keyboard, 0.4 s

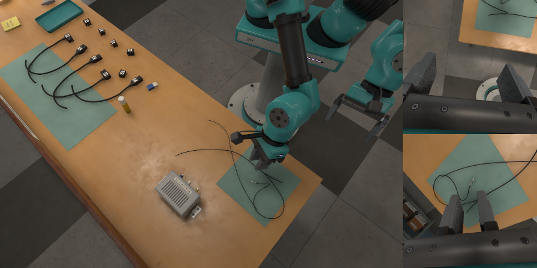R 144 675 242, -22 93 -31, -31 23 92, 24. L 371 580 305, -27 85 -45, -73 12 67, 94. Camera 797, -3 90 44, 100 4 0

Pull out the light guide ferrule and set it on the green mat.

esc
